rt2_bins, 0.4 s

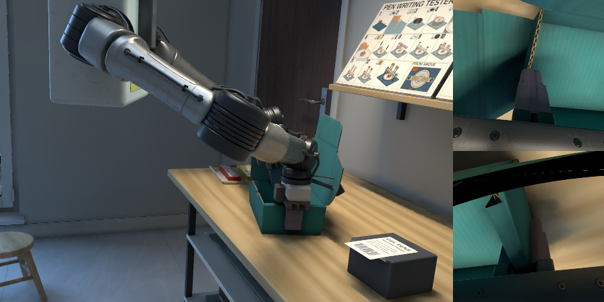R 494 -143 30, 0 0 -100, 9 -100 0, 10. L 476 76 74, 26 1 -97, 6 -100 0, 0. Base. Camera 336 -1218 422, -1 98 -21, 100 2 6

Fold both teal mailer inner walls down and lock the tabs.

0 128 128 128 128 128 128 255 126 144 189 122 135 130 254 128 128 128
